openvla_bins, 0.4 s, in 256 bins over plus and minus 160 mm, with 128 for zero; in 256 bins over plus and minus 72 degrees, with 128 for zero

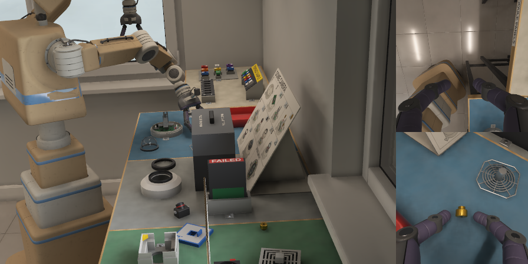R 15 -9 2057, 43 88 -19, -79 27 -55, 32, tips 0 -25 146, 0 24 146. L -289 -385 2458, 6 93 37, 100 -6 -1, 32, tips 0 24 146, 0 -24 147. Base. Camera 1526, -6 -93 -36

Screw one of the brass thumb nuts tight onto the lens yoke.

131 135 127 128 128 128 65 128 128 128 128 128 128 128 128 128 128 128 128 65 128 128 128 128 128 128 128 128 128
